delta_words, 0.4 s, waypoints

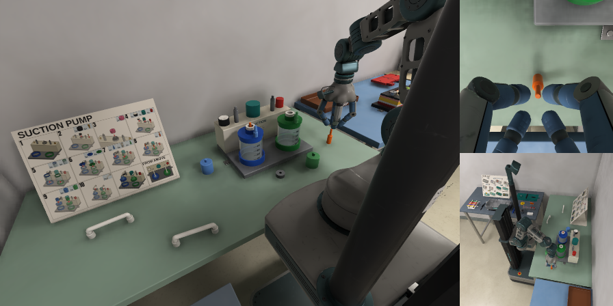R 370 434 748, 0 100 -1, 32 1 95, 26, tips 0 -23 158, 23 0 157, 0 23 158, -23 0 158. Base. Camera 534, -5 59 81, 100 9 0

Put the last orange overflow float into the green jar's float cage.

R left 1 down 3 away 1 tipaway 0 close 3t500503500i497500500m500497500r502500500 B500500500
